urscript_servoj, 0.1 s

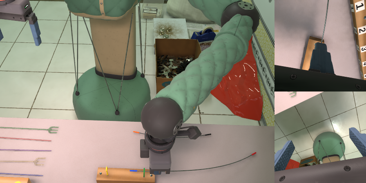R joints 102 31 -85 103 103 -98 74, 726 -19 266, 0 0 -100, 0 -100 0, 110. L joints 84 47 -82 73 85 -93 128, 943 430 65, 0 0 -100, 98 21 0, 0. Torso joints 546. Camera 1342 461 742, -70 -15 -70, -21 98 0
servoj([1.7880, 0.5329, -1.4878, 1.8028, 1.7905, -1.7113, 1.2928]) # right
rq_move(0) # right
servoj([1.4717, 0.8145, -1.4226, 1.2709, 1.4755, -1.6177, 2.2265]) # left
rq_move(255) # left
set_torso([0.546])

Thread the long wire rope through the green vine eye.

servoj([1.4707, 0.8094, -1.4212, 1.2733, 1.4742, -1.6185, 2.2340]) # left
